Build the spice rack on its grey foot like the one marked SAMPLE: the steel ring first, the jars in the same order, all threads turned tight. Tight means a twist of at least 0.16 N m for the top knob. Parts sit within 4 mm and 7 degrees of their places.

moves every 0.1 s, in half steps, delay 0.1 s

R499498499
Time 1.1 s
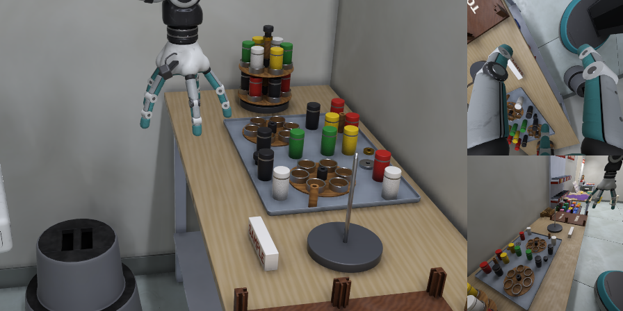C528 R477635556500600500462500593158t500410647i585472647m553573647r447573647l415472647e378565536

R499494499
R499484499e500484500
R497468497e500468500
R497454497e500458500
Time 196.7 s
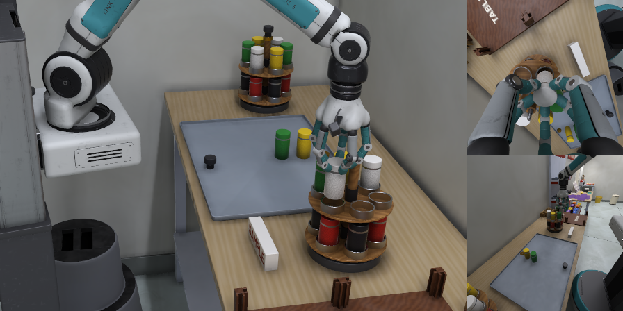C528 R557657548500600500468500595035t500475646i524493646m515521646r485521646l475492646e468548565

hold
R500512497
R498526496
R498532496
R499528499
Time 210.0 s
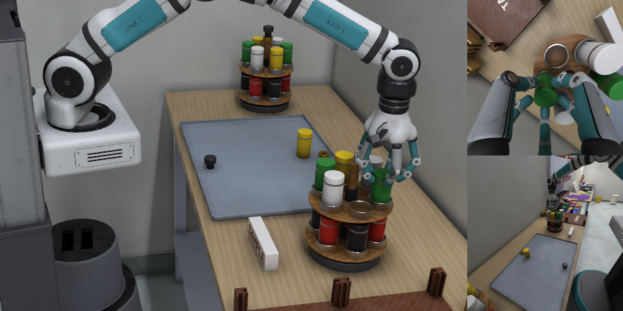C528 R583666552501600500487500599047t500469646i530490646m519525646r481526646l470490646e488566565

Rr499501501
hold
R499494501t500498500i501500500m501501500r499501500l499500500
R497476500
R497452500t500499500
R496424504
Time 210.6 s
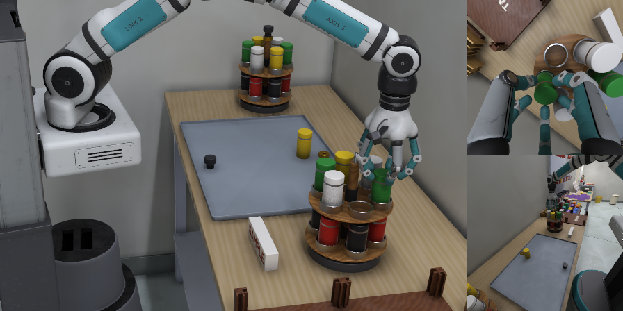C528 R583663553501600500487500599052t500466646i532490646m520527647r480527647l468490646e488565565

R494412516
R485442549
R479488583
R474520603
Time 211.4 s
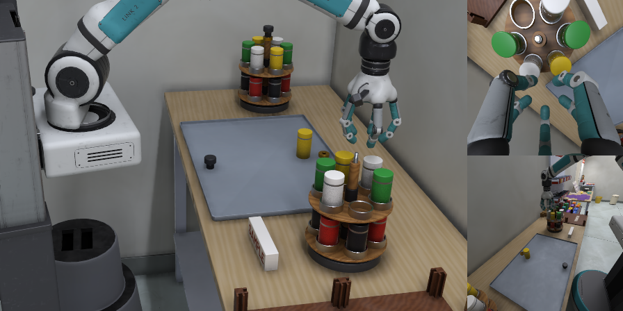C528 R576657582500600500486500599052t500466646i532490646m520527646r480528647l468490646e481558576

R473536602
R472536599
R472536599
R472536599
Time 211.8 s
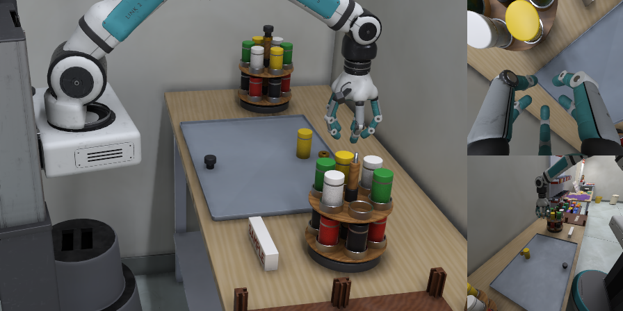C528 R571665603500600500486500599052t500466646i532490646m520527646r480528647l468490646e480558585

R474536600501498501500
R474536600
R474538600
R472536599501498499500
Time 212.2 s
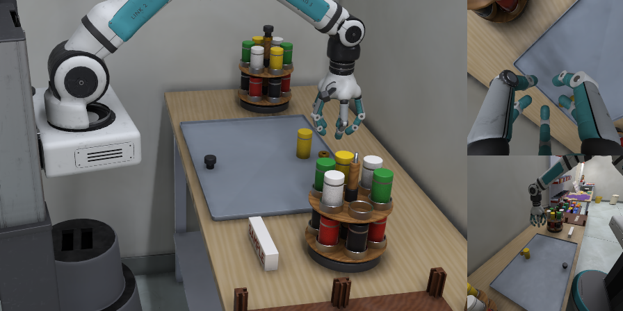C528 R566673625500600500485500599052t500466646i532490646m520527647r480528647l468490646e481561594

R472536599
R472536599
R475536599
R474536598
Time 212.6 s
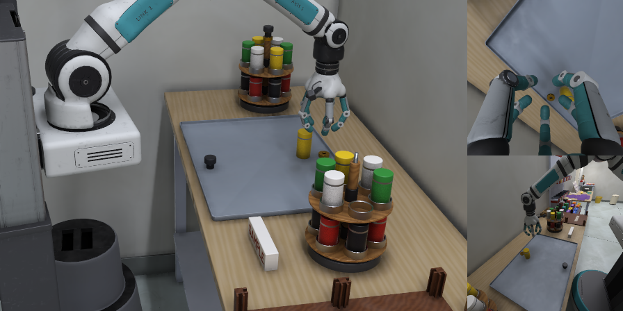C528 R561681647500600500484500599052t500466646i532490646m520527647r480528647l468490646e482566605

R475534593501498501500
R479530583
R482524570
R484518550
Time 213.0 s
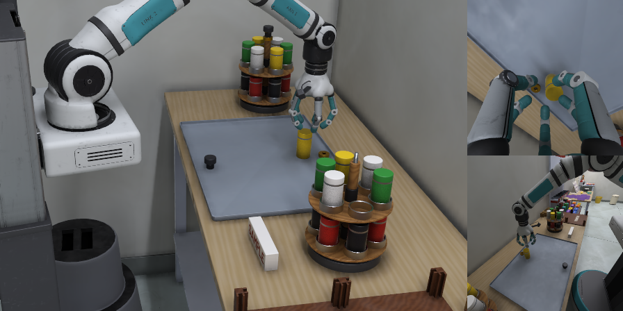C528 R556688667499600500483500599052t500466646i532490646m520527647r480528647l468490646e483575615

R489512533
R494504516
hold
hold
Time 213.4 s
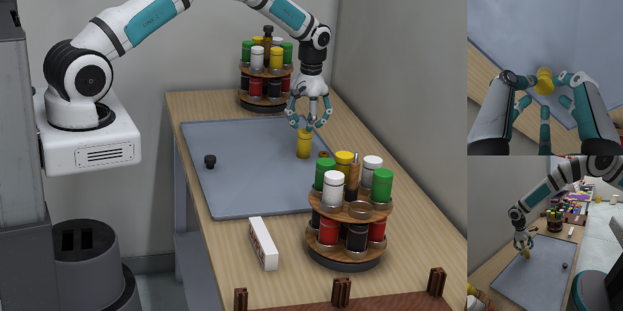C528 R554691673499600500483500599052t500466646i532490646m520527647r480528647l468490646e483579620

R500498497
R500502497
R498516496
R500530494500498497500t500501500i499500500m499499500r501499500l501500500
R500534494t500505500i496501500m497496500r503496500l504501500
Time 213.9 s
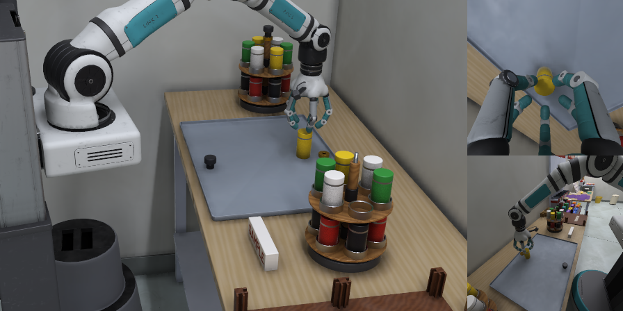C528 R555693673500600500483500599052t500466646i532490646m520527647r480528647l468490646e483580620

R498526496
R498514496t500505500i496501500m497496500r503496500l504501500
Rt500501499m499498499r501498499l502500499
Rt500506498i491503497m495493497r505493497l508503497
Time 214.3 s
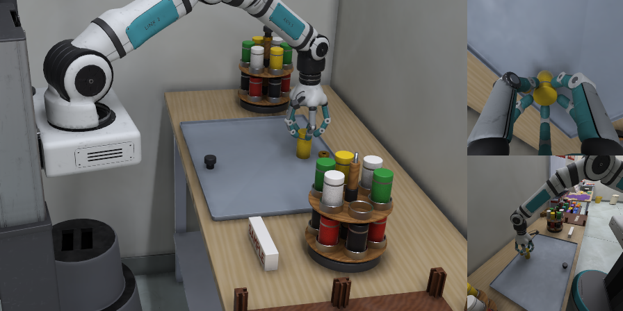C528 R555698673500600500482500598043t500471646i528491646m517524647r482524647l472491646e484582621

Rt500502500i498501500m498498500r502498500l502501500
Rt500503501m501501501r500500501l502501501
Rt500502499i495502498m497496498r503496498l504501499
Rt500508496i486505493m491488493r508488493l513504494
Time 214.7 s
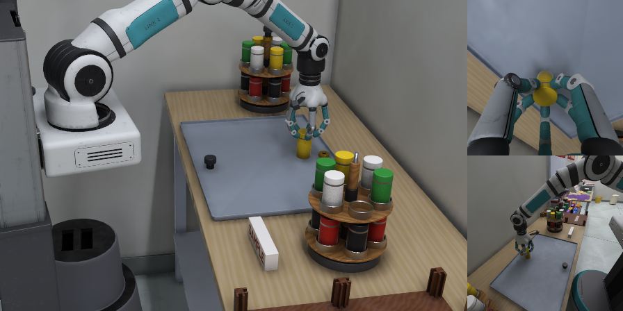C528 R555698673501600500482500598039t500473646i526491647m516522647r484522647l474492646e484582621

Rt500513493i479506489m487482489r512483489l518506490
Rt500512494i481506490m488484490
hold
hold
hold
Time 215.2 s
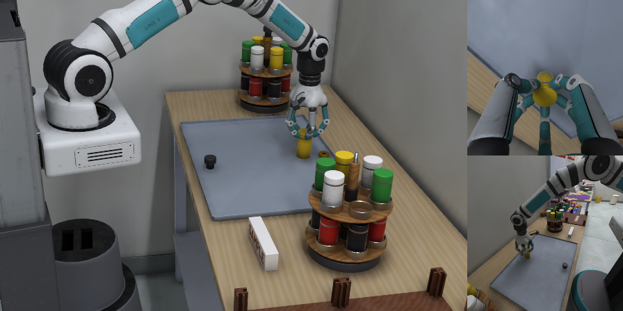C528 R555699673501600500482500598035t500474645i524492645m515521645r485521645l476492645e484582621

hold
R498496496
R500496494
hold
R500496497
hold
R499492499
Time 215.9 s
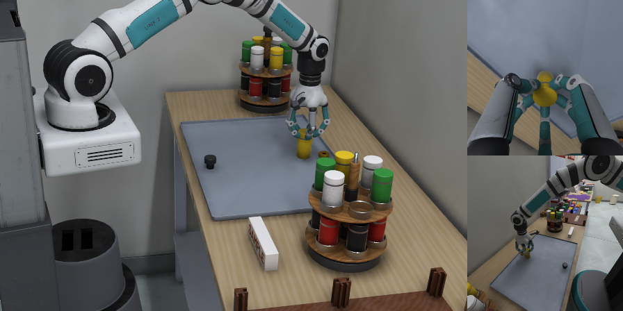C528 R555699672501600500482500598035t500474645i524492645m515521645r485521645l476492645e484582621

R498476496
R500456492
R504432471
R506420449
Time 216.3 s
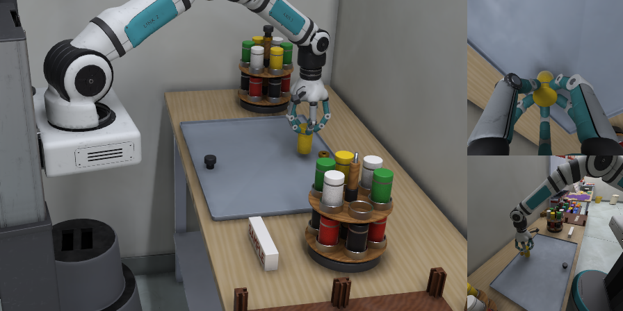C528 R555693671501600500482500598035t500474645i524492645m515521645r485521645l476492645e483579620

R509426427
R510438412
R512446403500500500500
R512448403
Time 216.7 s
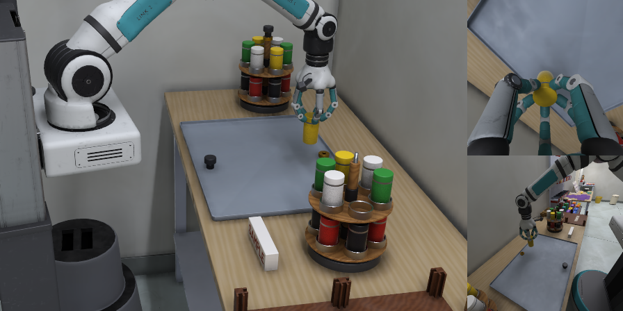C528 R557678655501600500482500598035t500474645i524492645m515521645r485521645l476492645e480568611

R512448403499500499500
R512448403i483507491r511486491
R512448403499500499500
R512448403
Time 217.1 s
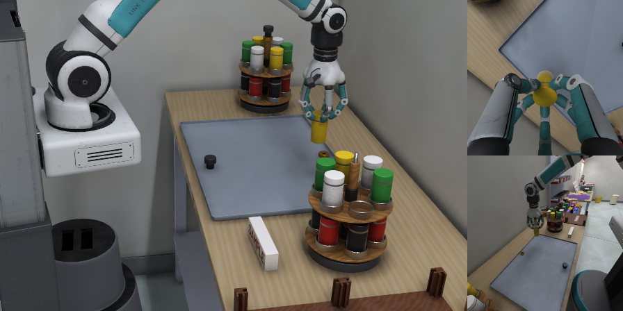C528 R559668635502600500482500598035t500474645i524492645m515521645r485521645l476492645e476558600

R512448403
R514448404499500499500
R514448404
R512448403
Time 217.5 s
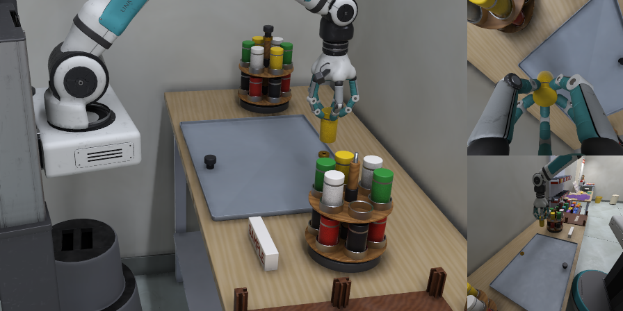C528 R562657615503600500482501598035t500474645i524492645m515521645r485521645l476492645e472552590

R512448403
R512448403500500497500
R511448405
R511448405
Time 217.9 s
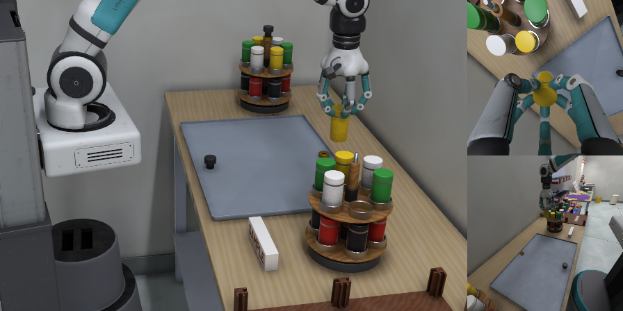C528 R565647595504600500482501598035t500474645i524492645m515521645r485521645l476492645e468548582

R512450406
R514450404
R512448403499500499500
R512450403
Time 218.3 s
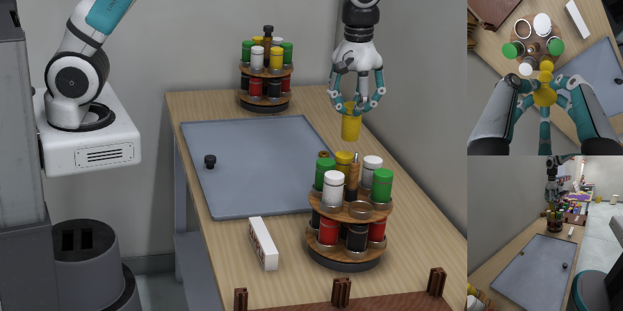C528 R567636574504600500482501598035t500474645i524492645m515521645r485521645l476492645e467547575

R511460402
R512476400499500499500
R511508405
R511542416499500501500t500512494i483506491l518505490
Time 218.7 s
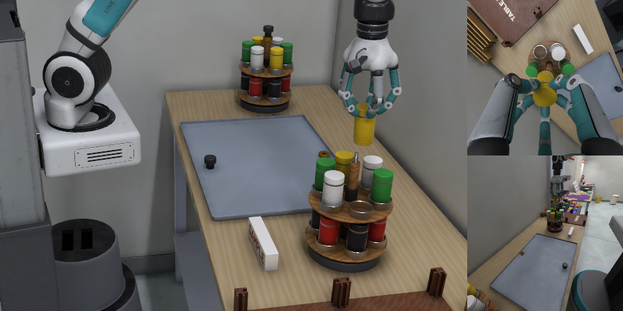C528 R570629554505600499482501598035t500474645i524492645m515521645r485521645l476492645e467548569

R507574442502500504500
R504590466502500504500
R499586486500500503500
R497572497500500503500
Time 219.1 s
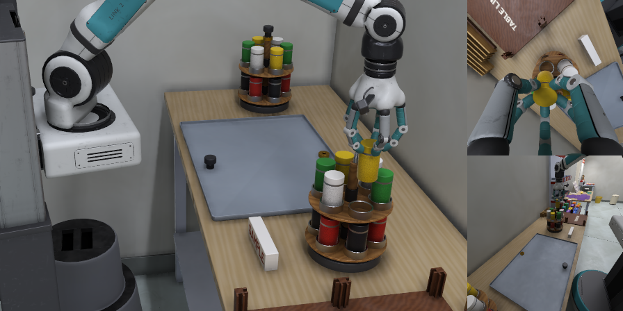C528 R572646542502600501482500598035t500474645i524492645m515521645r485521645l476492645e474553563

R497552500499500501500
R497534500499500501500
R497516500
hold
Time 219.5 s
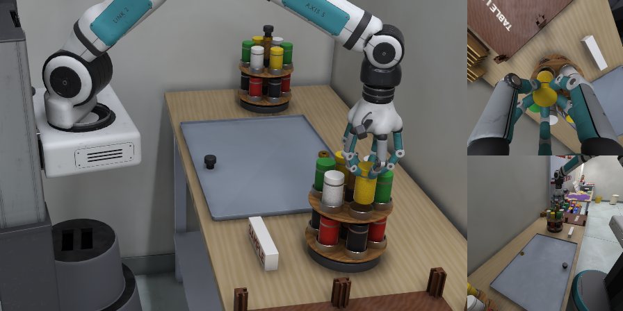C528 R572657542500600500482500598035t500474645i524492645m515521645r485521645l476492645e478556562

hold
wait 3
R497498503
R496498504
hold
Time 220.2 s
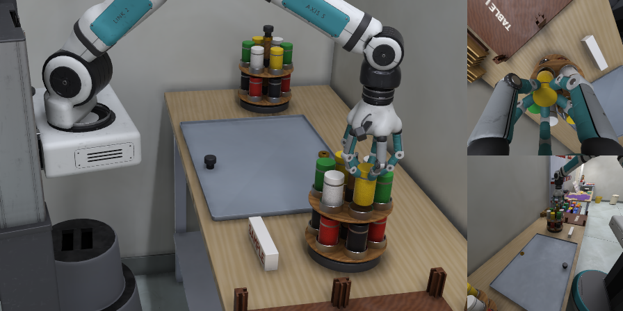C528 R572657542500600500482500598035t500474645i524492645m515521645r485521645l476492645e479557562

R497496500
hold
R497500500
R497514500
R496526502
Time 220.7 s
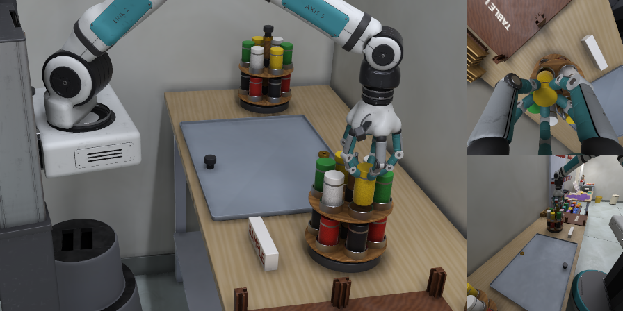C528 R571657543500600500482500598035t500474645i524492645m515521645r485521645l476492645e478557562

R496530502
R497528500499500499500
R497522500
R496516502t500509496i487504494m491488493r508490494l513505493
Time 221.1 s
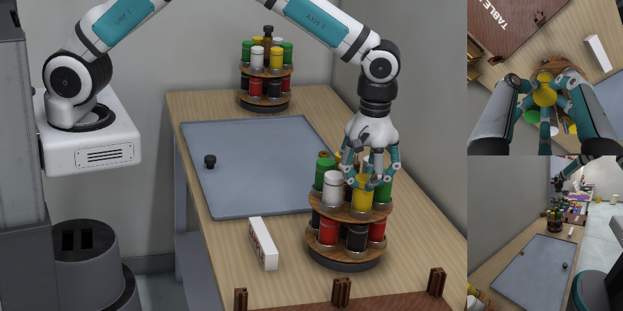C528 R571664543500600500482500598035t500474645i524492645m515521645r485521645l476492645e480558562

Rt500503498i495502498m497496498r503496498l505502498
R497500500t500499500i501500500m500501500r499500500l500499500
Rl499500500
Rt500499500m500501500r500501500
Ri501500500m501500500r500501500l499500500
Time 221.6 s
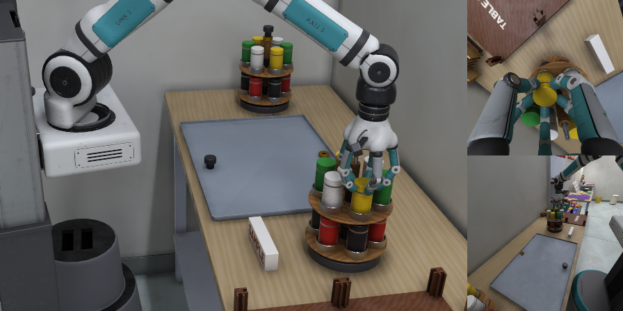C528 R571666543501600500482500598038t500473646i526491646m516522646r484522646l474491646e481559562

Rt500497500i503499500m502502500r499503500l498499500
Rt500497500i504499500m502503500r498503500l497499500
Ri503499500m501502500
Rm501502500
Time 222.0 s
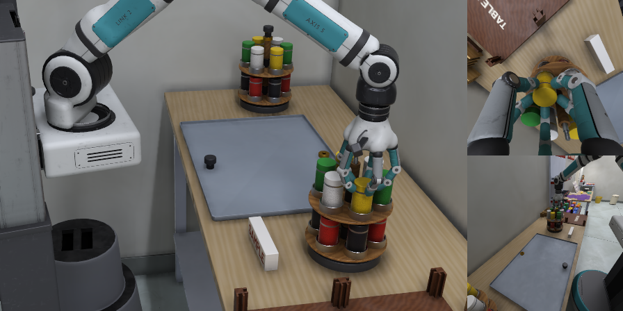C528 R571666543500600500482500598043t500470646i528491646m517524646r483524646l472491646e481559562

hold
hold
R499476501t500501501i498501501m499498501r501499501l501501501
R497450503t500503501i497501501r502498501l502501501
R496422513t500501501i499500501m500500501r500500501l500500501
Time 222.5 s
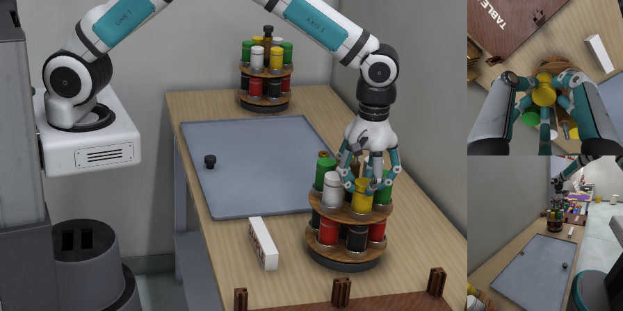C528 R571664543500600500482500598046t500469646i530490646m518525646r482525646l471490646e480558562

R496410529t500504499i494502498m496495498r503495498l506502498
R494422557500492500500t500501500i499500500m499499500r501499500l501500500
R493448582500486500500t500504499i494502498m496495498r503495498l505502498
R492486601500482500500t500507497i490503496m494492496r506491496l509503496
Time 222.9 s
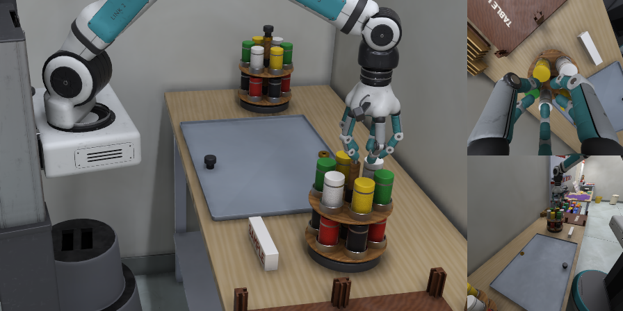C528 R571648549501600500480501598038t500473646i526492646m516522646r484522646l474492646e475553565

R491514605501482501500t500499501i501500501m501501501r499501501l499500501
R491532605501482501500t500497501r498503502
R493536604500484500500
R490538604500484500500i503499501
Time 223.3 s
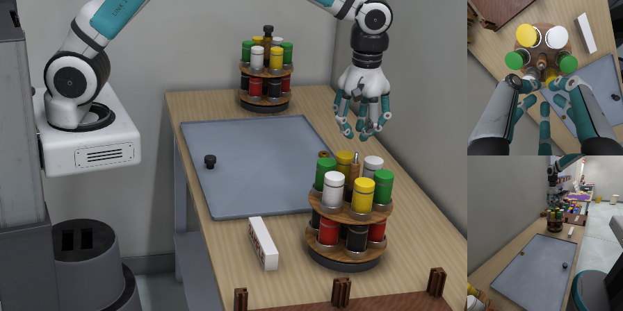C528 R570649571500600500467500595035t500474646i523492646m515520646r485520646l476492646e474552573

R491538602501484499500
R491540602501484499500
R491540602501484501500
R491538602501484501500
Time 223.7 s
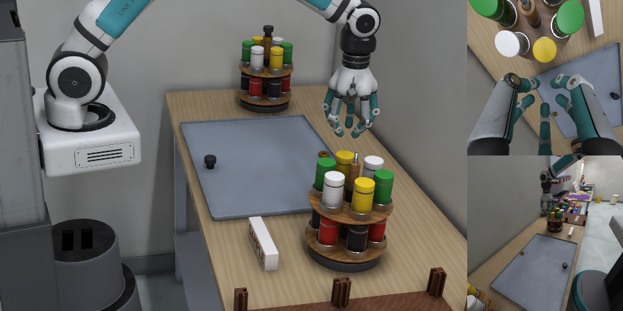C528 R569658593501600499456501590039t500472646i526492647m516522647r484522647l474492647e476554582

R492538601501484499500
R492538601501484499500
R492538601500484500500
R491538602500484500500
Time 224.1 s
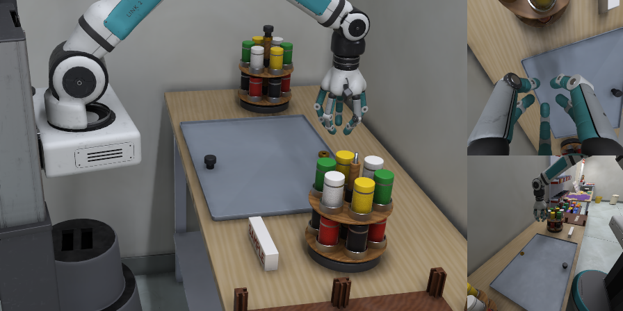C528 R567666616500600499446501584039t500472646i526492647m516522647r484522647l474492647e479558591

R491538602503484500500
R492538601503484500500
R494538599501484499500
R492538601501484499500
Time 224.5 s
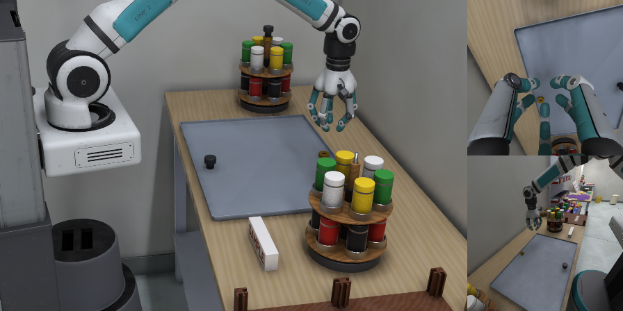C528 R566675638500600500436500577039t500472646i526492647m516522647r484522647l474492647e483566601

R491538600500484500500
R491538600501484501500
R494536597503484500500
R494532584501486499500
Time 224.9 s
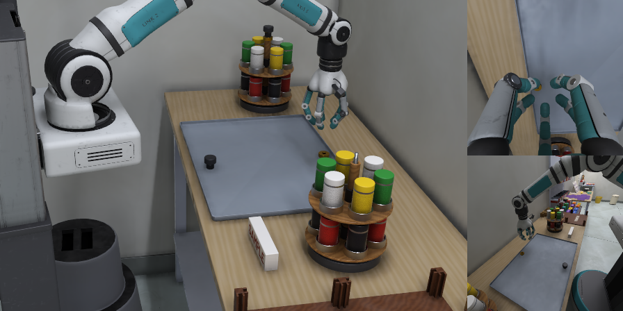C528 R565684660500600499428500569039t500472646i526492647m516522647r484522647l474492647e486577613

R494526570501490499500
R494518551501492499500
R498512536503494500500
R498506517
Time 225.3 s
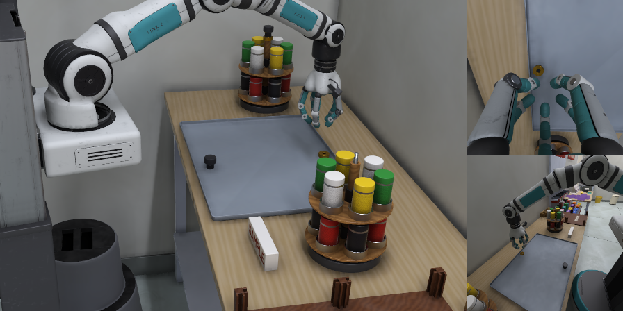C528 R564690677500600500422501562039t500472646i526492647m516522647r484522647l474492647e487589622

hold
R499496499500500500500
R500496497
hold
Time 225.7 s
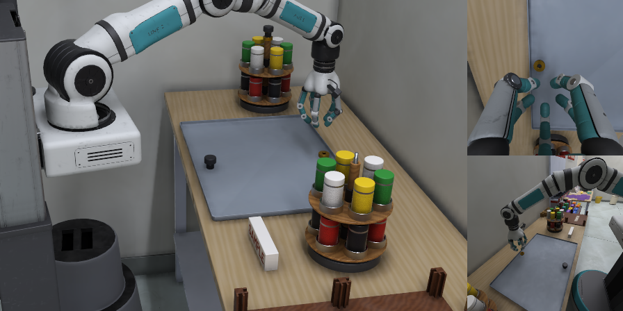C528 R564691678500600500421500562039t500472646i526492647m516522647r484522647l474492647e487590623

R498498496
hold
R498506496
R498522496
R498544496
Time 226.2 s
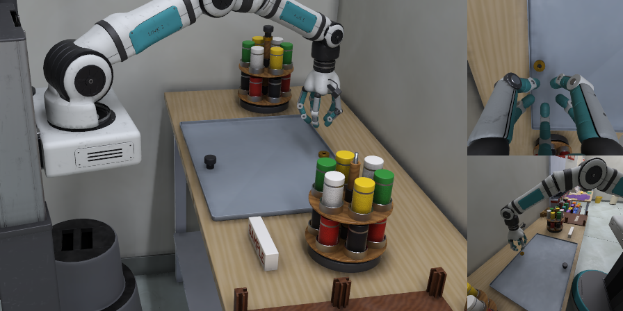C528 R564691678500600500421500562039t500472646i526492647m516522647r484522647l474492647e487590623

R498560496
R497566494
R498560496
R498548496
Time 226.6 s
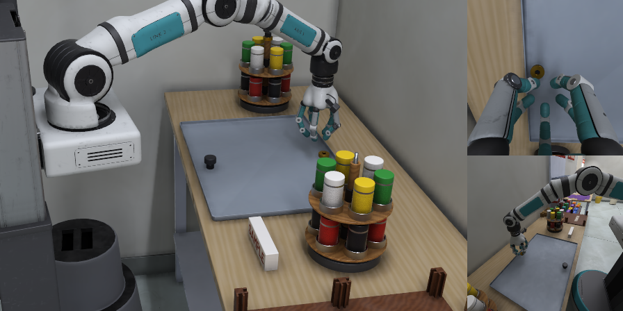C528 R564703678500600500421500562039t500472646i526492647m516522647r484522647l474492647e489596624

R500534497
R499520499
hold
hold
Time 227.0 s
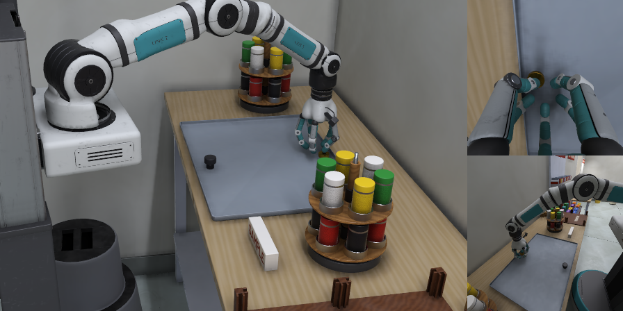C528 R564712678500600500421500562039t500472646i526492647m516522647r484522647l474492647e490601625

hold
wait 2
R500498494
hold
hold
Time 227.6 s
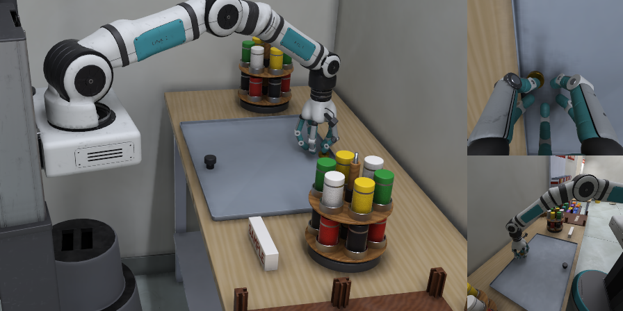C528 R564712678500600500421500562039t500472646i526492647m516522647r484522647l474492647e490601625

R500496497
hold
hold
R499502499
R499506499
